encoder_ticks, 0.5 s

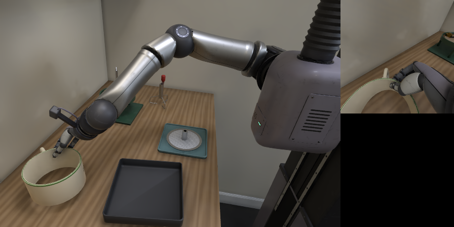R joints 104 1 51 72 67 56 -8, 650 60 940, 54 46 -71, 40 -88 -26, 0, tips 11 33 103, 17 42 104, 5 44 105, -9 36 47. Torso joints 797. Base. Camera 326 477 1359, 4 -85 -52, -99 -9 7
3228,2061,2624,2865,2807,2686,1959,0,11,33,103,17,42,104,5,44,105,-9,36,47,797,0,0,2048

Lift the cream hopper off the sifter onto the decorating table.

3215,2057,2617,2860,2795,2678,1973,0,17,61,88,17,30,99,4,27,95,-9,36,47,797,0,0,2048
